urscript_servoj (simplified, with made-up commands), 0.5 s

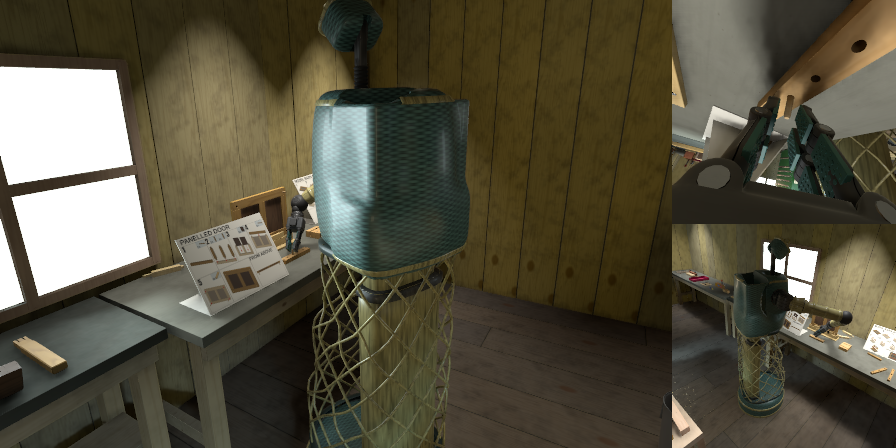R joints 81 33 62 89 130 54 81, 648 -32 60, -43 48 -77, -75 -67 0, 22. Torso joints 819. Base. Camera -1017 830 738, 79 -53 -29, -57 -82 -4
servoj([1.4136, 0.5702, 1.0899, 1.5526, 2.2698, 0.9471, 1.4088])
rq_move(205)
set_torso([0.819])
set_base([0.000, 0.000, 0.0000])

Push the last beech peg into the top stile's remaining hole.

rq_move(252)
